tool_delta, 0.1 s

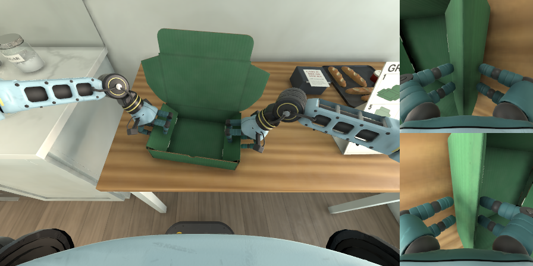R 121 482 292, -46 89 7, -88 -46 14, 37, tips 19 -26 111, 19 26 111, -19 26 110, -19 -26 110. L -133 482 331, 47 88 -7, -87 47 14, 35, tips 19 25 110, 19 -26 111, -19 -26 110, -19 25 110. Base. Head 0 56. Camera 515, 0 83 56, 100 0 0

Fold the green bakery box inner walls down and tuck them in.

R500498508501500500494t500503498i500495498m500495498r500505498 L499505505499501500493t500497499i500506498m500506498r500495498 B500500500
